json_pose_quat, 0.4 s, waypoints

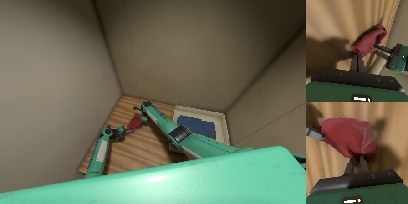R 611 -3 18, -7 19 -98, 95 -28 -12, 19. L 540 116 19, 30 -69 -65, 34 -56 75, 2. Base. Head -9 52. Camera 130 -10 905, 61 -9 -79, -15 -99 0
{"right": {"position": [0.611, -0.003, 0.018], "rotation": [0.096, -0.799, -0.594, -0.028], "gripper": 0.019}, "left": {"position": [0.540, 0.116, 0.019], "rotation": [0.410, 0.881, 0.226, 0.066], "gripper": 0.002}, "base": [0.000, 0.000, 0.000], "head": [-0.151, 0.902]}

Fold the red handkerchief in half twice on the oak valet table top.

{"right": {"position": [0.611, -0.003, 0.017]}, "left": {"position": [0.539, 0.120, 0.019], "rotation": [0.410, 0.881, 0.225, 0.067], "gripper": 0.000}, "base": [0.000, -0.001, 0.000], "head": [-0.149, 0.905]}
